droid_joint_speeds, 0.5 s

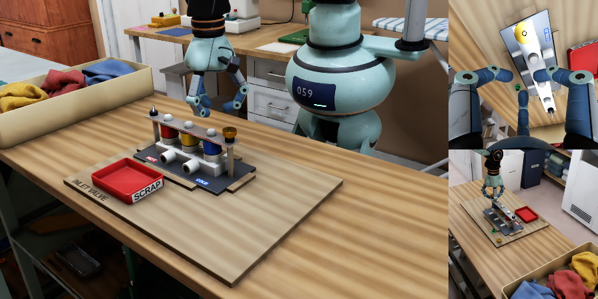R joints -8 35 83 -2 54 58, 551 77 135, -1 -1 -100, 66 -75 0, 35, tips 0 -26 133, 22 12 133, -22 13 133. Torso joints 270. Base. Camera 1068 603 436, -64 -62 -46, -68 73 -4

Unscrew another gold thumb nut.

[-0.17, 0.15, -0.32, -0.02, 0.18, 1.17, 0.75, 0.000, 0.000, 0.000, 0.000, 0.000, 0.000, 0.000, 0.000, 0.000, 0.000, 0.000, 0.000, 0.000]
